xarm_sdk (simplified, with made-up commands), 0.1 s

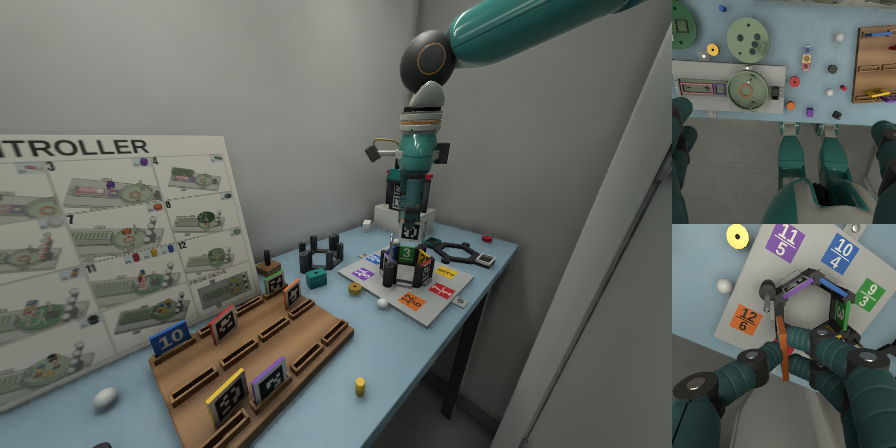R 373 -418 149, 3 -7 -100, 53 -84 8, 0, tips 0 -8 144, 12 7 146, -12 8 146. L 415 142 322, 0 0 -100, 0 -100 0, 126, tips 0 75 145, 12 -74 147, -12 -74 147. Base. Head -42 21. Camera 177 -62 288, 69 -63 -36, -67 -74 0
right.set_servo_cartesian([372.5, -418.3, 149.2, 175.7, 0.8, 32.1])
right.set_gripper_position(0)
right.move_thumb(0.0, -8.1, 144.1)
right.move_index(11.5, 7.4, 146.1)
right.move_middle(-11.5, 7.6, 146.0)
left.set_servo_cartesian([415.1, 142.5, 321.9, -180.0, 0.0, 0.0])
left.set_gripper_position(850)
left.move_thumb(0.0, 75.1, 145.4)
left.move_index(11.5, -74.0, 146.6)
left.move_middle(-11.5, -74.0, 146.6)
base.move(0.0, 0.0, 0.0)
head.move(-42.0, 21.0)

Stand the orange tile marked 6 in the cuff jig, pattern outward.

right.set_servo_cartesian([372.0, -420.4, 114.2, 175.5, 0.3, 30.3])
right.move_thumb(0.0, 21.0, 124.7)
right.move_index(11.5, -17.9, 132.0)
right.move_middle(-11.5, -16.5, 131.9)
left.set_servo_cartesian([415.3, 142.6, 321.8, -180.0, 0.0, 0.0])
base.move(-0.2, -0.2, 0.0)
